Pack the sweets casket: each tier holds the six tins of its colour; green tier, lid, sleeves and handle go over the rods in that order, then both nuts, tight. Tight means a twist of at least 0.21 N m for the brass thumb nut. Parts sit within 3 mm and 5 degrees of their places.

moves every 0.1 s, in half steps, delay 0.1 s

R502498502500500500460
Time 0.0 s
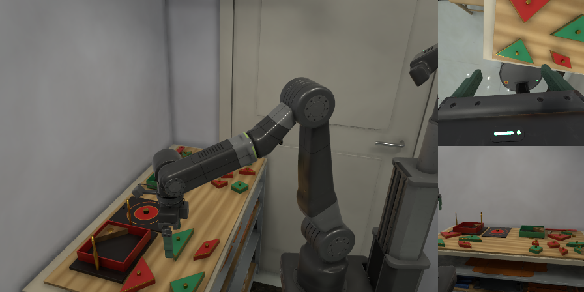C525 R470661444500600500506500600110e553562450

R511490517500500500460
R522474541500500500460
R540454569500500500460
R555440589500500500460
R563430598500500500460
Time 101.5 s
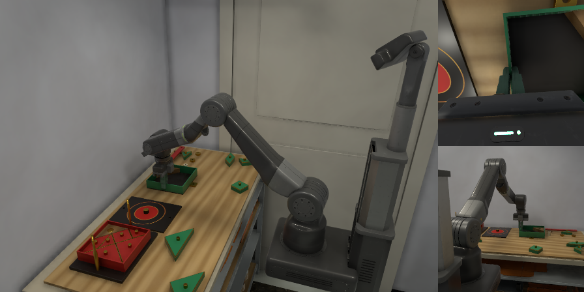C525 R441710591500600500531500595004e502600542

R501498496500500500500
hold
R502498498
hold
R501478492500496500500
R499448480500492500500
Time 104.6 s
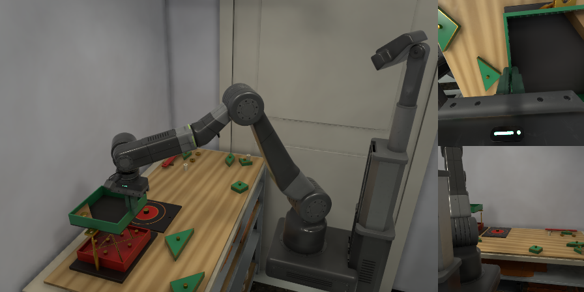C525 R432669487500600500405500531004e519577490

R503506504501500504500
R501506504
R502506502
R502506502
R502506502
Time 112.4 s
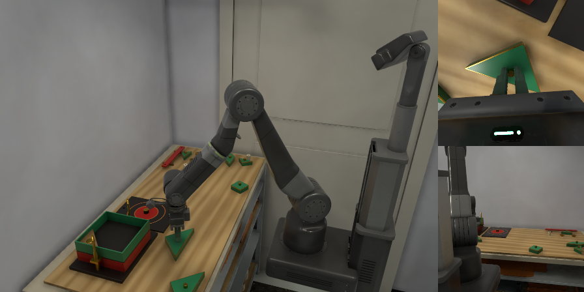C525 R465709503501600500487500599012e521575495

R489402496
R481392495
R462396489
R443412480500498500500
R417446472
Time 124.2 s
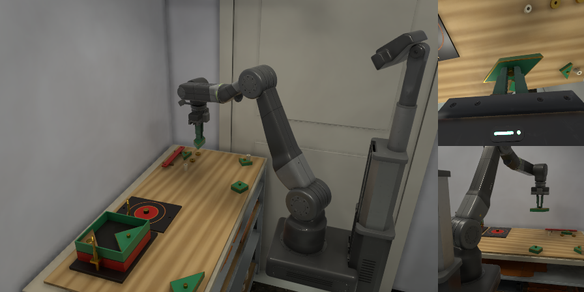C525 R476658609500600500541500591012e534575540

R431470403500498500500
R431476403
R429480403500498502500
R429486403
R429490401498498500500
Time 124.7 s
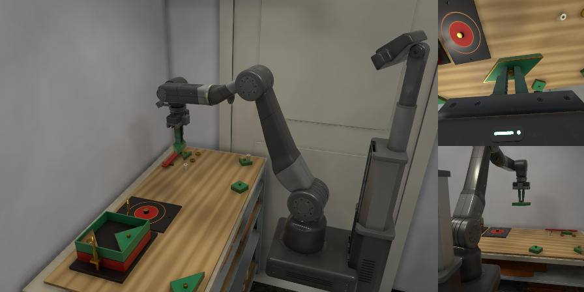C525 R457652583500600501540499592012e529573528

R429494401498498500500
R429498403
R431500403
R431502403500498500500
R429506403
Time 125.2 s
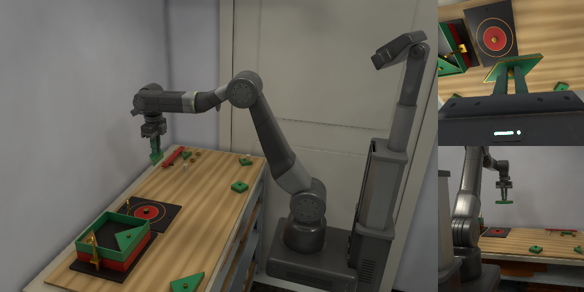C525 R437652556501600501538499592012e520576518

R429508403498498502500
R429514403498498502500
R432518405
R432528407500498500500
R434536411
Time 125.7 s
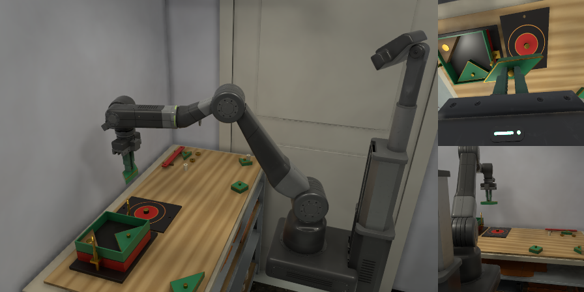C525 R417657529501600500537499593012e506586508

R439550416
R447562425498498502500
R452576434
R457584442
R464576451
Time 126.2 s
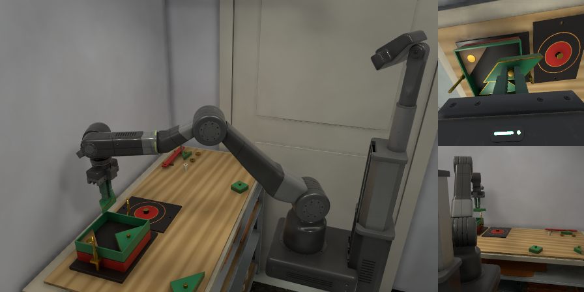C525 R402676509500600500536500593012e492601498

R477558465
R489530481
hold
hold
hold
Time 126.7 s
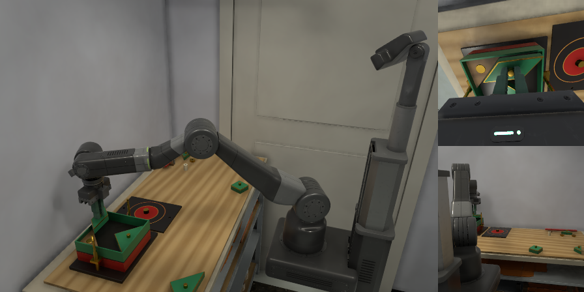C525 R398684504500600500536500593012e489606496

hold
R502498502
R503498504
R505498505
hold
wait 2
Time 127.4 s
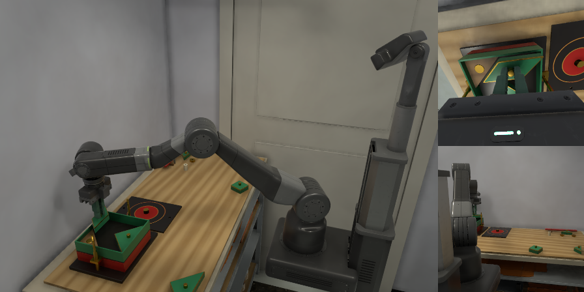C525 R398684504500600500536500593012e489606496

hold
R504500501
R506504501
R504506499
R504508499
R504510501
R502510502
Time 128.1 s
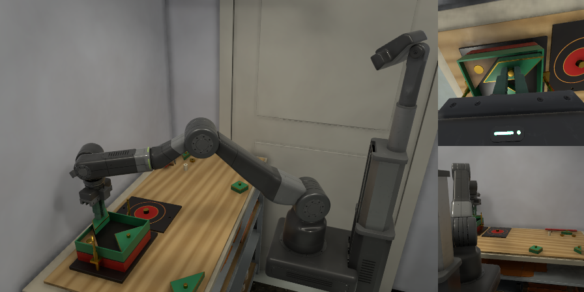C525 R399687504500600500536500593012e489606496

R502508502
R502508502
R502508502
R502510502
R502508502
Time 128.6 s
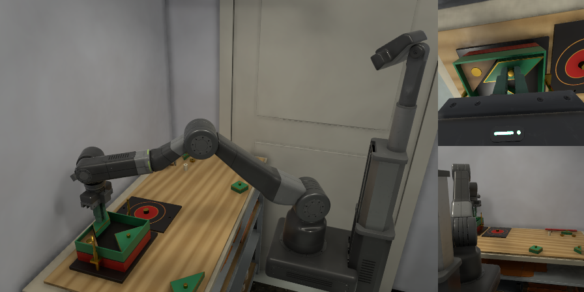C525 R399690504500600500536500593012e488607496

R502508500
R502508500
R500510502
R500510502
R500510502
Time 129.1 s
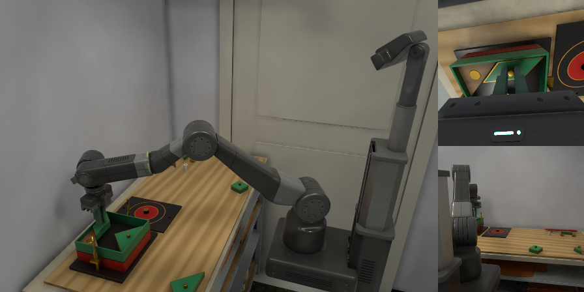C525 R398693504500600500536500593012e487608496

R500508502
R502508502
hold
hold
hold
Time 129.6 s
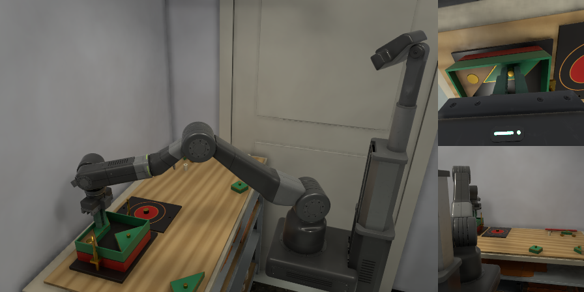C525 R398695504500600500536500593012e487609496

R502498502500500500519
hold
hold
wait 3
R502478500
R502444500
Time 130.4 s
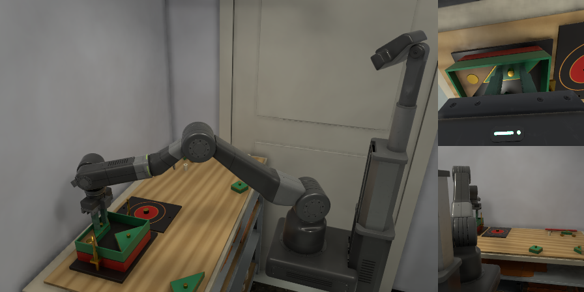C525 R398695504500600500536500593031e487609496

R502416500
R504404501
R514416512
R529444532500504500500
R551470555500512500500
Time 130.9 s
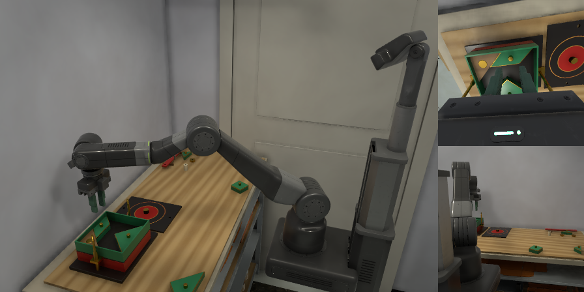C525 R400674506500600500536500593031e492600498

R572486576500516500500
R584494591500518500500
R587498594500518500500
R586498593500518500500
R586498593500518500500
